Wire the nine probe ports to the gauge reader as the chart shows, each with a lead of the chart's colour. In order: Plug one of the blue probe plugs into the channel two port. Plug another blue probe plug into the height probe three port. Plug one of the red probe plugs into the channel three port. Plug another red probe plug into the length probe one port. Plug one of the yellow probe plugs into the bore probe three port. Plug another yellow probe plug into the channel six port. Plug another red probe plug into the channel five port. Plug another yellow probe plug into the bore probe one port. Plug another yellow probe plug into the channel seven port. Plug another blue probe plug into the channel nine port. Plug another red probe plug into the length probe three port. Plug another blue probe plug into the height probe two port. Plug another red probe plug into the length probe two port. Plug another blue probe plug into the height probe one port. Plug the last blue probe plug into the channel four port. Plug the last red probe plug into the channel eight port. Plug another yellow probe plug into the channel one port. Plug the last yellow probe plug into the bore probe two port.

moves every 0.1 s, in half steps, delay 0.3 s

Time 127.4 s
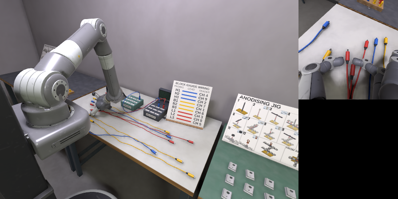C529 R404662496433568529526485595022t500477658i530624658m500522660r470625657e435520454

Rt500504500m500495500
hold
Rt500504500m500495500
Rt500504500m500495500
Rm500495500
Rt500503500m500495500
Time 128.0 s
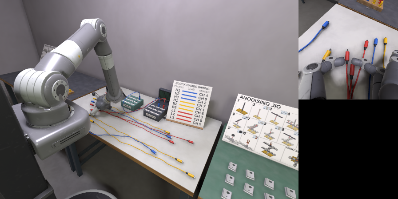C529 R404662497433569529526485595016t500479658i530624658m500518660r470625657e434520454

Rt500504500m500495500
Rt500504500m500495500
Rt500504500m500495500
Rt500500499m500499499
Rt500504497i500499501m500491495r500496503
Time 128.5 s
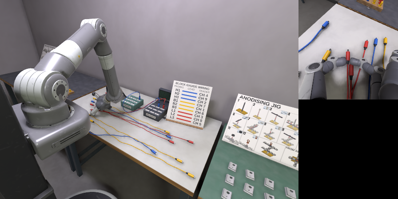C529 R404662497433568529526485595006t500484658i530624658m500514660r470625657e434520454

Rt500509494i500495504m500484490r500493506
Rt500512492i500491507m500479487r500493506
Rt500513492i500492506r500492506
Ri500492506m500479487r500492506
Ri500492505r500492506
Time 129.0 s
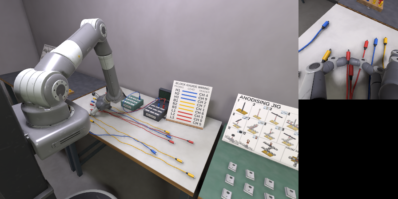C529 R404662497433569529526485595005t500484658i530621661m500513660r470621660e434520454

R502494496497500500500i500492505r500492506
R506478495497502497500t500514491i500492505m500478487
R512462495494510490500i500492505r500492505
R514454498489522478500t500513492i500492505m500480488r500492505
R518452500485532468500i500492504m500479487r500492505
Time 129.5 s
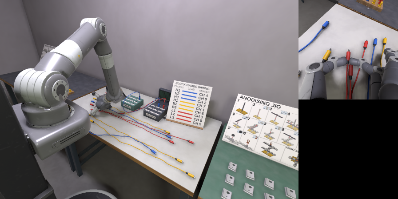C529 R404661496434569529526484595005t500484659i530608669m500513660r470614665e434519454

R522454505482538463500t500514491m500479486r500492505
R524460506481538466500r500492505
R522468507482536470500i500497501r500494503
R521476509484532475500e426470469
R521478509483530477500e411488476
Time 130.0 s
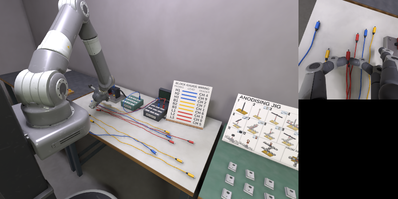C529 R410649496462586533547487587005t500484659i530597675m500512661r470602673e419499445

R519480510483530480500r500498501e399502481
R518480511484530482500e392516485
R519482513483532483500e395528488
R523482515480536483500
R526482515479538484500
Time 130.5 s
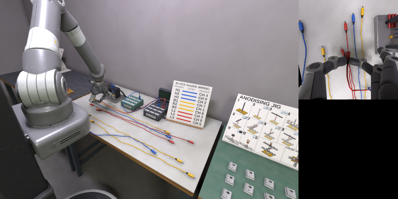C529 R417643499491596525570488570005t500484659i530594676m500512661r470596676e391494437

R530480517477540485500
R535478520474548485500
R538480520474552488500
R539482522474552491500
R542484522475554495500
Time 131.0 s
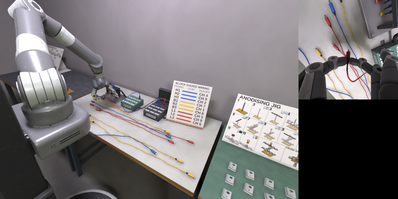C529 R425637502510599503591490541005t500484659i530594676m500512661r470596676e370508438

R542484522476554497500
R544486520479554500500
R544488520480556504500
R544488520481556506500
R544490520482556507500
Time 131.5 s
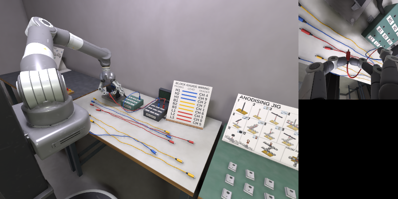C529 R436632508509596475599489492005t500484659i530594676m500512661r470596676e378525451

R543492519485558510500
R544492520488558510500
R544492520489558512500
R540494519490558513500
R538498517492558512500
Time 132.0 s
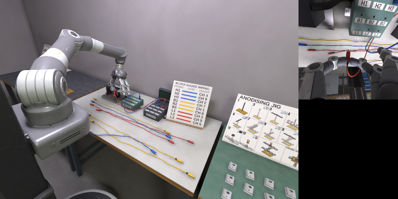C529 R448629513484591461581490443005t500484659i530594676m500512661r470596676e406537461

R538500517495558512500
R533504514498556513500
R528508511499554511500e538518499
R519524507499540508500
R508542503500522506500
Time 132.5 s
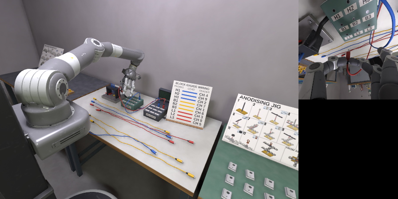C529 R457629518458585470545490411005t500484659i530594676m500512661r470596676e427545462

R501548502500510503500t500512492m500481488r500499500
R500540500t500509495i500498501m500486493r500498501
R499526498t500507496m500489494
R500512500i500499500r500499500
Ri500501500
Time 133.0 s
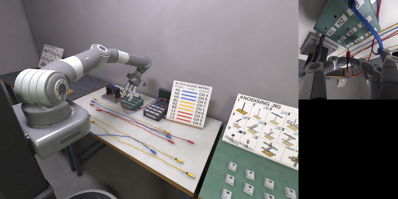C529 R460639519446582481521491403005t500484659i530594676m500512661r470595677e434553462

R500500500
hold
hold
R499504498510500502500
R499508498518500503500
R500508497520500502500t500508495m500488493r500501500
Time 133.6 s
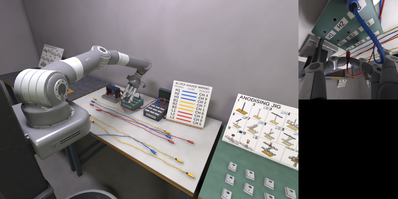C529 R460640519447582481521491403005t500484659i530594677m500512661r470593677e434554462

R502506499515500503500t500510494m500486492
R502508499508500501500t500511493i500500499m500484490
R503508500t500510494m500485491
R500506500t500508496i500499500m500489494r500499500
R500504500
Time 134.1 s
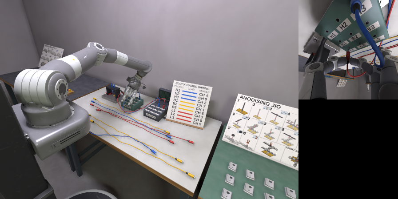C529 R460642519445583493521505402005t500484659i530594677m500512661r470595677e430549462

R503504500i500501500
R504504499t500508495i500501500r500501500
R503504500
R503504500m500488493
Rt500510494m500485492
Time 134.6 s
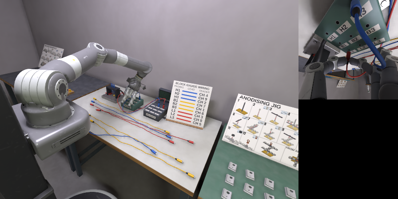C529 R460644519445583493521506402005t500484659i530594676m500512661r470593677e430550462

R500504500t500511493m500484490
Rt500512492m500482489
Rt500513491m500480487
Rt500515490m500478486
R502502499501500489500
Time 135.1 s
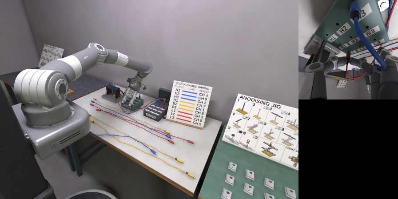C529 R460644519445583493521506402005t500484659i530595676m500512661r470595677e430550462

R500500497503500476500
R499498498504502471500
R499498498504502471500t500514491m500480487e418490502
R503498497504500471500t500513491i500499500m500481488r500499500
R503498497502500469500t500511493m500483490
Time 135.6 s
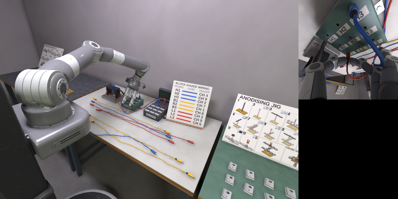C529 R461644519457590495521505402005t500484659i530595676m500512661r470595677e420547463

R499498498502502469500t500510494m500485492
R499498498502502469500t500508495m500487493
R497498500502500469500
R497500500501500470500
R496500501501500470500i500501500r500501500
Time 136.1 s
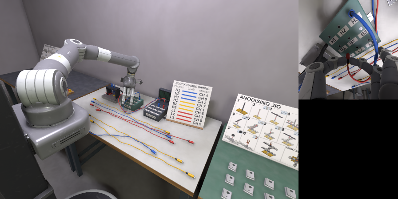C529 R462644519481598498521502402005t500484659i530593676m500512661r470593677e402546462

R497500500501498470500m500488493
R496500498501498470500t500509494m500486492
R497500500502500472500t500508495i500499500m500487493r500499500
R497502500501500483500
R500504500m500488493
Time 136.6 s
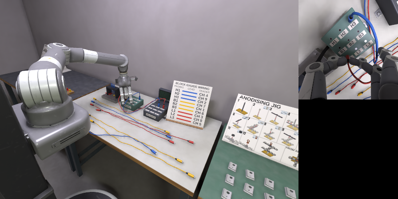C529 R461643519512599500521497402005t500484659i530595676m500512661r470595677e380552457

R504506499i500501500r500501500
Rt500509495m500486492
R499504498500500500500t500510494m500484490
Rt500512493m500482489
R500504500t500514491m500478486r500500499
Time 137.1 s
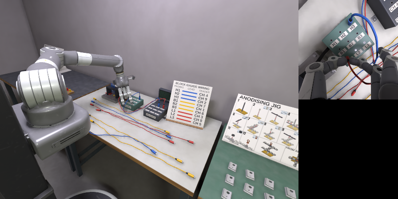C529 R462643519520598500521496402005t500485659i530594676m500513661r470595677e375555455

R502510499t500519487i500501499m500471478r500501499
R500516497t500520486m500469477
R500520497e499518498
R500524497r500499500
R500522497i500499501
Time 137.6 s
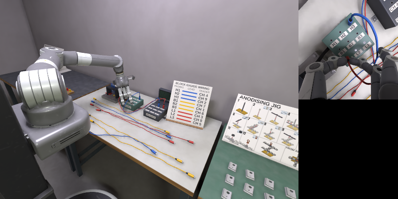C529 R462644519520598501521496402005t500485659i530595676m500513661r470595676e375556455

hold
hold
R500512497
R500506497
R500500497
R500496497
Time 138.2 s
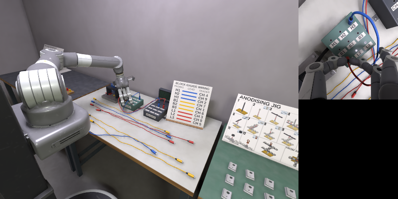C529 R461645519520598501521497402005t500485659i530595676m500513661r470594676e375558455

R500494497
hold
hold
R499498498t500519487i500503498m500471479r500504499
Rt500508493i500515492m500485488r500512494
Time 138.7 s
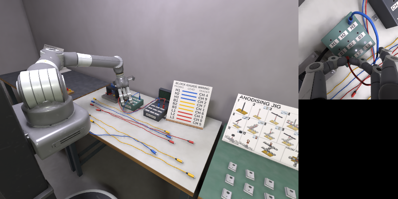C529 R461645519520598500521496402004t500485659i530594677m500512662r470594676e375557455

Rt500496499i500517490m500502496r500521488
Rt500491500i500522486m500509498r500521487
Rt500491500i500519487m500511499r500515489
R500496500t500494499m500509501r500511491
R502476499t500498499m500503501
R500452497500498500500
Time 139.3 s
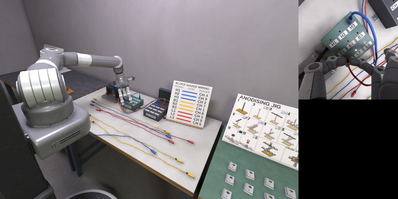C529 R461645519520598500521496402009t500482658i530612667m500514659r470614666e375557455

R491434492500484500500
R480432486499466498500e470442481
R459446474500446497500e450440466
R445464460500432497500e440434454
R434478454500426497500e440430446
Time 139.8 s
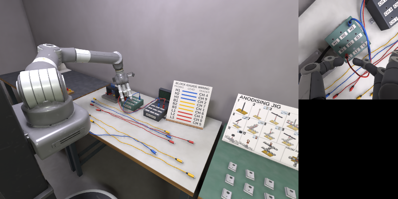C529 R461635518520598502526496404023t500476658i530624658m500522660r470624657e373550454

R430488452500424497500e449428444
R429494450500424497500e459426443
R427496449499426498500e470426444
R426500447499426498500e482426445
R426502450502424499500e490430448
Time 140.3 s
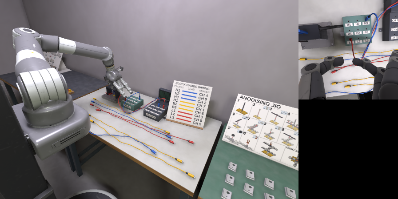C529 R445626508517597515578496438023t500476658i530624658m500522660r470624657e358531441

R426506450500424500500
R426510450500426500500
R428514453501426502500
R431520454501424502500e519456479
R438526455501426502500e519472492
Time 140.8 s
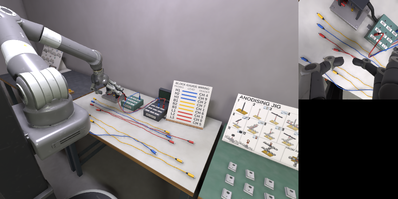C529 R424626494504597524600494506022t500476658i530624658m500522660r470624657e353511426

R445534460500430503500e520482504
R461542470498440501500
R477550480501454502500
R494548490501474502500
R503540497498492501500
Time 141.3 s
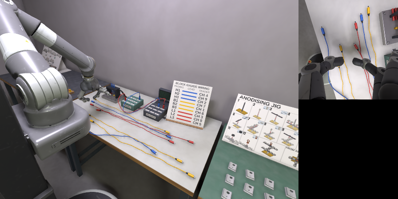C529 R404634481485597522568494573022t500476658i530624658m500522660r470624657e358500422

R504524499
hold
hold
hold
hold
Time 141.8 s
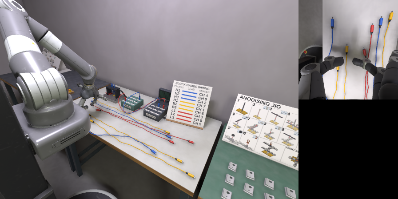C529 R403644479481596519555494583022t500476658i530624658m500522660r470624657e360505428

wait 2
R498512501507498508500
R495526504514498517500e521518534
R497530503520498520500
R497528500522498523500
R497528500522498526500
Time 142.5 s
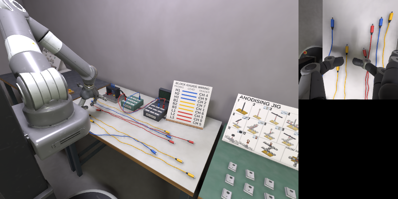C529 R402645479479596520555494583022t500476658i530624658m500522660r470624657e361506429

R498528501522496526500
R498530501524496525500
R500530500522496523500
R501528502520498523500
R501528502516498518500
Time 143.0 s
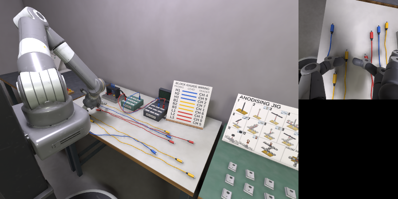C529 R401653480460584537554489583022t500476658i530624658m500522660r470624657e372515443

R500528500509498511500
R499524498
R499514498
R502504499
hold
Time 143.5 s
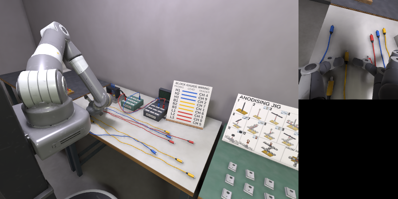C529 R401661481446569548554485583022t500476658i530624658m500522660r470624657e387528455

hold
Rt500505501m500496500
Rt500506501m500495500
Rt500505500m500495500
Rt500504500m500495500
Rt500503500m500495500
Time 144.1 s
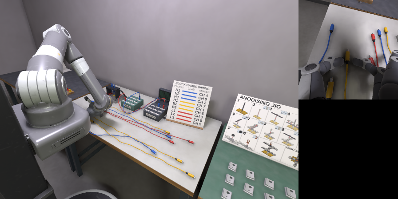C529 R400662481445569548554485583018t500478658i530624658m500520660r470624657e388530456

Rt500503500m500495500
Rt500503500m500495500
Rt500504500m500495500
Rt500501498m500496497r500500501
R498502501t500506495i500498502m500488492r500496504
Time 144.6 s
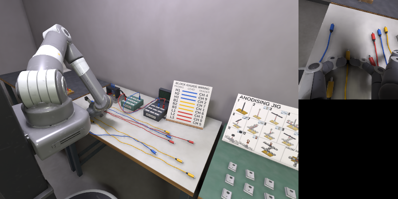C529 R401662481446569548554485583007t500483658i530624658m500513660r470624657e388530456

Rt500510493i500494505m500481487r500493506
Ri500490508r500493506
Rt500512493i500491507m500480487r500492506
Ri500492506r500492506
R499498498i500492505r500492506
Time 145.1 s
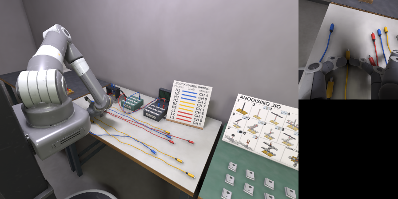C529 R401662481446569548554485583005t500484658i530620661m500512660r470620661e388530456

R505482496i500493505r500492506e496486495
R512462495499498498500i500493504r500492505
R526442499493498492500t500511493i500494503m500482488r500492505
R542428503487496485500t500507495i500497502m500488492r500492505
R563422515484492475500t500506496i500495502m500490494r500492505e471418451
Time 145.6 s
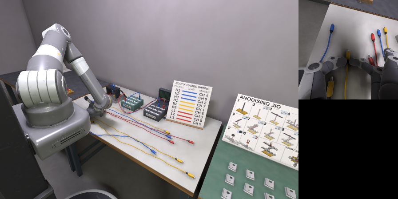C529 R401660480446569548554485583005t500483658i530608670m500512660r470611668e387526455

R579424525481490469500t500507496i500496502m500488493r500493503e466430451
R589434537480490464500t500509494i500498501m500486491r500497502e469454461
R596444544479490460500t500510494i500497501m500484490r500497501e469478474
R600454549479490457500t500511493i500498501m500482488r500497501e468504488
R600460552481490456500t500512492i500498501m500480487r500499500e470524499
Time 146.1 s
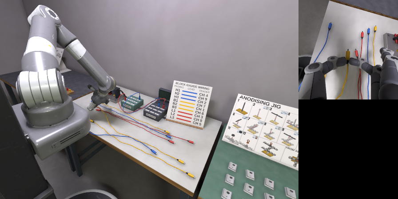C529 R415642483457582537547486587005t500483658i530599675m500512660r470600674e382509445

R601468553481490456500i500498501r500498501e472542511
R599472555482488455500t500514492m500479487r500498501e473556518
R601480556485488452500e477568522
R599484557487488451500e480580525
R599490557488486449500e484590527
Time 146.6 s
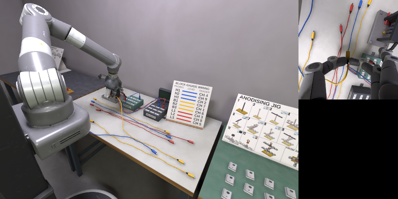C529 R443630495489598516533488594005t500483658i530597676m500512660r470597675e376511443

R598498556490486448500e485600526
R591510554491486447500e487608522
R579522546493486448500e486614515
R549542529496488464500e487600506
R519556513499492480500
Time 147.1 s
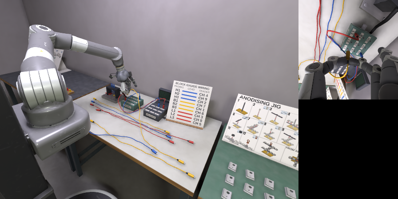C529 R471626509532595504517490598005t500484659i530596676m500512661r470595676e372533451

R507552502
R502540499
R500524500502500499500t500511494i500498500m500483490r500498500
R500510500t500508496i500498501m500488494r500497501
R500504500t500507496i500498500m500489494r500499500
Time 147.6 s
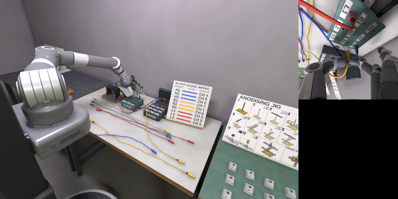C529 R483638516556583503506492599005t500484659i530596676m500512661r470595676e371556453

Rr500501500
Ri500500499
hold
hold
R500506500496500501500
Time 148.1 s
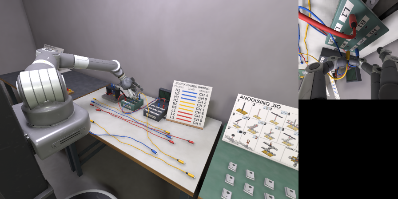C529 R483640516556582504506491599005t500484659i530593676m500512661r470594677e371557453

R501512502493500501500
R501512502
R500508500
R500506500
R500506500
R500504500
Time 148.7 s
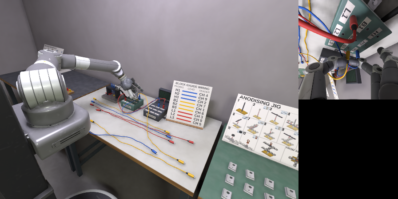C529 R483642516556583501506494600005t500484659i530594676m500512661r470594677e372558454

R497504500
R497504500
R496504501t500508495i500501500m500487493
R497504500t500510495m500485492r500501499
Rt500511493m500483490
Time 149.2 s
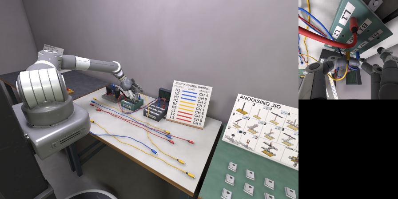C529 R483643516556583501506494600005t500484659i530594676m500512661r470594677e372559454

R500504500t500512493m500481489
Rt500513492m500480487
R500504500500500503500t500514491m500478486
R500502500500500513500
R498498501500500524500e534456515
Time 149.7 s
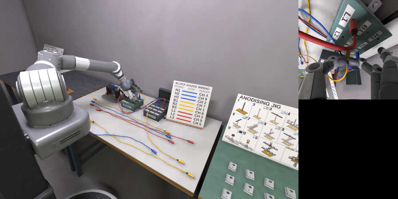C529 R483643516556583501506494600005t500484659i530595676m500512661r470595676e372559453

R498498501502498530500
R498498501502498530500
R500498500502498530500
R500498500502498530500
R500498500502500530500
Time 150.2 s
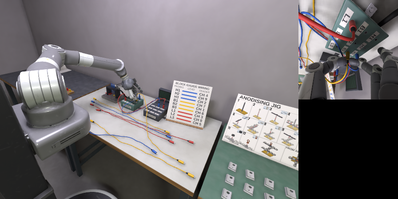C529 R482643517541591502506495600005t500484659i530595676m500512661r470595676e381548457

R503498500502500530500
R504498499502498530500
R504498499500498531500
R503500500500500531500
R503500500502500530500e573494506
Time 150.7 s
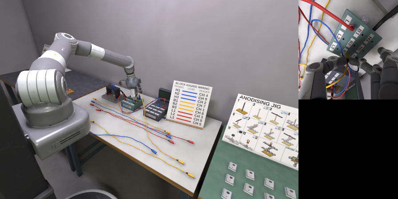C529 R481643517517598504507495600005t500484659i530595676m500512661r470595676e396538460

R503500500502498530500t500514492i500499501m500479487r500499501
R503500500502498527500t500512493m500481489
R503502500502500517500t500514492m500479487
R500504500t500515490m500477485
R499506498t500514492m500479487
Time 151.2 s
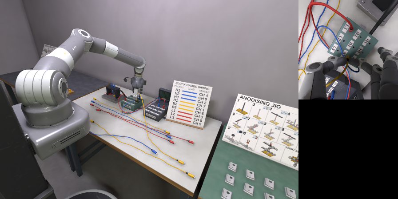C529 R481643517489599505506496600005t500484659i530595676m500512661r470595676e415534461

Rt500515491m500477485
hold
hold
R502504499
Rt500519487i500501499m500471479r500501499
